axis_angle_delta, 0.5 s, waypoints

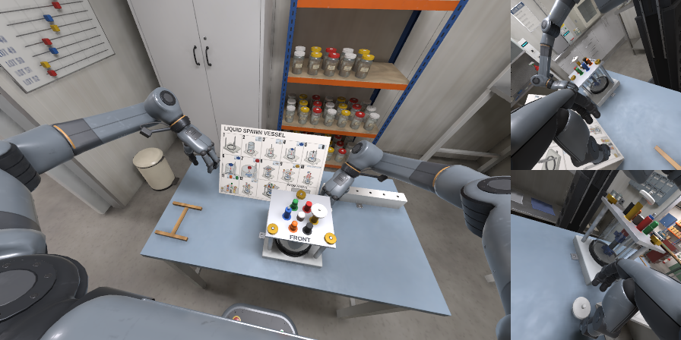R 547 -208 67, -1 1 -100, -71 70 1, 60, tips 17 8 123, 27 85 125, 6 85 124, -13 40 67. L 517 268 223, 0 0 -100, 26 97 0, 48, tips 17 -15 123, 27 -79 125, 6 -79 125, -13 -40 67. Base. Head 10 48. Camera 127 14 673, 66 12 -74, 18 -98 0

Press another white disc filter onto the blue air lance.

right position: -0.2 -0.2 -4.3; rotation: 0.30 0.18 -0.94 0.8; gripper: 4.1; thumb: 0.0 0.9 0.0; index: 0.0 -1.0 0.0; middle: 0.0 -1.0 0.0; ring: 0.0 0.0 0.0
left position: 0.0 0.0 0.0; gripper: 4.8; thumb: 0.0 0.0 0.0; index: 0.0 0.0 0.0; middle: 0.0 -0.1 0.0; ring: 0.0 0.0 0.0
base: 0.0 0.0 0.0
